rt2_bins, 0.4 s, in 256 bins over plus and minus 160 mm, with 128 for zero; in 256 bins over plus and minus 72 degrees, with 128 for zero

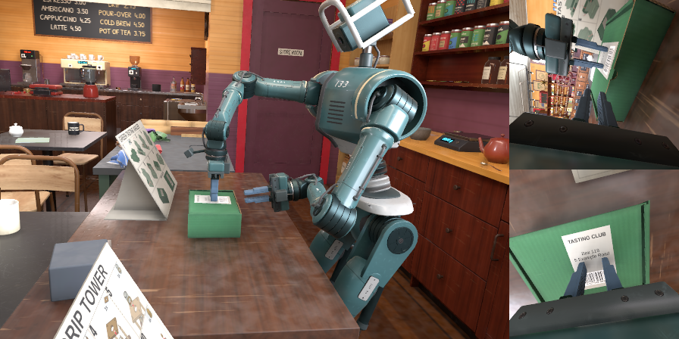R 465 -46 84, 1 -1 -100, -2 -100 1, 29. L 364 15 102, 99 -1 -15, -15 0 -99, 14. Base. Camera 551 1128 462, -17 -96 -24, -98 16 6

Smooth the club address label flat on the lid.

0 102 129 136 128 128 128 186 128 128 128 128 128 128 222 128 128 128
